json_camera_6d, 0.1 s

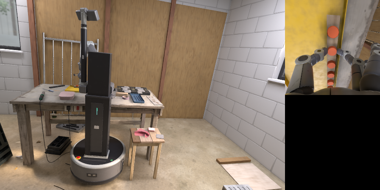R -819 -132 2145, -12 93 35, -16 -37 92, 25, tips 0 -26 175, 30 118 162, 0 22 177, -30 119 162. Base. Camera 600, 11 -95 -28
{"arm": {"position": [-0.819, -0.132, 2.145], "rotation": [-0.979, -0.056, -0.197, -0.163, -0.368, 0.915], "gripper": 0.025, "thumb": [0.000, -0.026, 0.175], "index": [0.030, 0.118, 0.162], "middle": [0.000, 0.022, 0.177], "ring": [-0.030, 0.119, 0.162]}, "base": [0.000, 0.000, 0.000]}

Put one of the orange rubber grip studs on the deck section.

{"arm": {"position": [-0.821, -0.126, 2.148], "rotation": [-0.979, -0.052, -0.196, -0.164, -0.370, 0.915], "gripper": 0.010, "thumb": [0.000, -0.010, 0.170], "index": [0.030, 0.110, 0.168], "middle": [0.000, -0.002, 0.167], "ring": [-0.030, 0.110, 0.168]}, "base": [0.000, 0.000, 0.000]}
